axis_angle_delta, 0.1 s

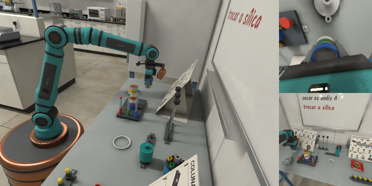R 762 197 91, 0 0 -100, -2 100 0, 59. Camera 855 -831 588, -12 87 -49, 98 18 7

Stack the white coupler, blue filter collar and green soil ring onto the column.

position: -1.1 -3.3 5.0; rotation: -0.48 0.04 -0.88 1.1; gripper: 5.3
